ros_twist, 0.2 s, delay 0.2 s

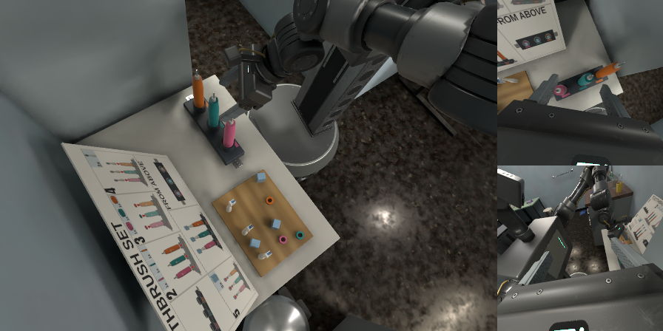R 350 -138 1288, -28 89 -35, 96 29 -5, 110. L 486 164 972, 50 -22 -84, -41 -91 0, 80. Base. Camera 649 470 1500, -25 -26 -93, -89 43 12

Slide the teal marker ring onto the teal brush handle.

right_twist: {linear: {x: 0.000, y: 0.000, z: 0.000}, angular: {x: 0.00, y: 0.00, z: 0.00}}
right_gripper: {position: 0.110}
left_twist: {linear: {x: 0.000, y: 0.000, z: 0.000}, angular: {x: 0.00, y: 0.00, z: 0.00}}
left_gripper: {position: 0.080}
cmd_vel: {linear: {x: -0.019, y: 0.000}, angular: {z: 0.02}}
